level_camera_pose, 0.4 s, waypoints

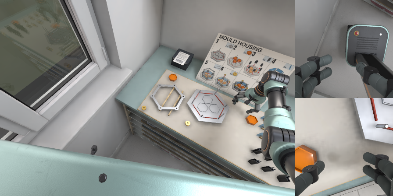R 537 705 368, 0 100 0, -60 0 80, 62, tips 0 -40 145, 12 39 146, -12 39 146. L -226 718 48, 0 100 0, 99 0 -15, 38, tips 0 28 146, 12 -27 147, -12 -27 147. Base. Camera 762, 0 86 52, 100 0 0
R634676342500600500440500580062t500500500i500500500m500500500 L444680262500600500599500485038t500500500i500500500m500500500 B500500500

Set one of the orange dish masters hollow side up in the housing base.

R640674335500600500479500598062
